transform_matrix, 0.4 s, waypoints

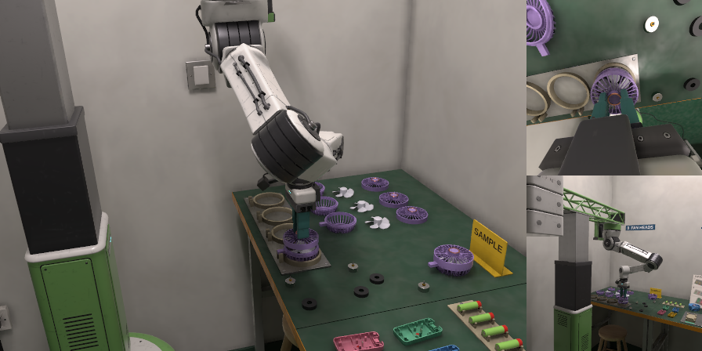R 452 -57 81, 0 0 -100, -1 -100 0, 24. Base. Camera 128 -1095 672, 20 90 -38, 97 -24 -4
matrix: 1.000 -0.010 0.003 0.452 -0.010 -1.000 -0.002 -0.057 0.003 0.002 -1.000 0.081; gripper: 0.024
base: 0.000 0.000 0.000

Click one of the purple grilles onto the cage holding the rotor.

matrix: 1.000 -0.010 0.003 0.452 -0.010 -1.000 -0.002 -0.057 0.003 0.002 -1.000 0.076; gripper: 0.012
